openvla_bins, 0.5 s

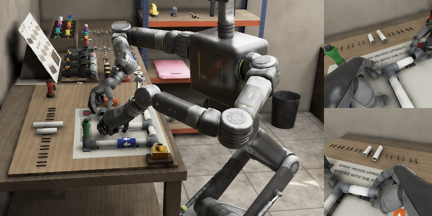R -232 13 1697, 7 97 -21, -99 4 -15, 22, tips 15 27 124, 23 64 126, 6 64 125, -10 43 56, -22 42 51. L -170 78 1576, -10 64 76, 99 -3 15, 52, tips 15 -13 124, 24 -80 126, 7 -80 126, -10 -40 66, -22 -39 59. Base. Camera 1571, 2 -92 -38

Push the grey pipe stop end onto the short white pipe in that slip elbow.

127 135 131 117 130 127 18 128 128 128 128 128 128 128 128 128 128 128 128 128 128 128 128 127 130 128 128 128 137 128 128 128 128 128 128 128 128 128 128 128 128 128 128 128 128 128 128
